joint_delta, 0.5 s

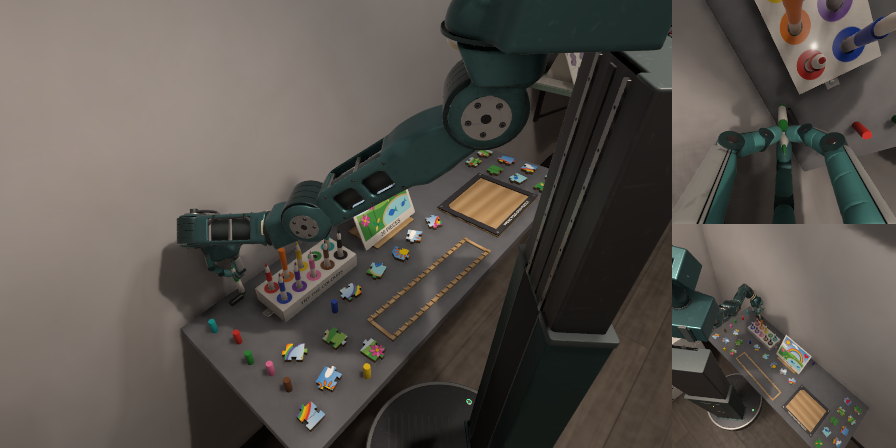R joints 5 45 36 -48 -83 -82, 596 -146 111, 2 -13 -99, 10 99 -12, 6, tips 0 -12 151, 9 5 152, -10 6 152. Torso joints 786. Base. Camera 204 564 873, 12 -76 -64, -99 -11 -7

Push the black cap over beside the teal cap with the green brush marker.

R487500495485527496494t500511494i488489491m513488491 B500500500
